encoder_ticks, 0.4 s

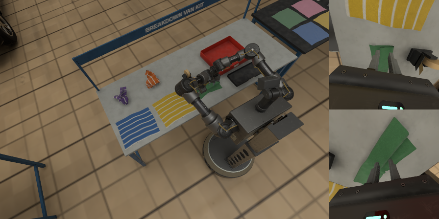R joints 111 0 -114 90 -66 21 39, 522 -25 59, 0 0 -100, -63 -77 0, 26. L joints 120 18 -115 117 -66 8 94, 500 138 102, 19 0 -98, 98 -4 19, 24. Torso joints 605. Base. Camera -134 696 1407, 43 -15 -89, -48 -87 -9
3315,2053,747,3070,1296,2291,2488,26,3415,2258,743,3374,1299,2140,3113,24,605,0,0,2048

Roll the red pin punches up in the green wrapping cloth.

3307,2079,769,3114,1276,2271,2688,26,3383,2225,744,3320,1307,2183,3082,24,605,0,0,2048
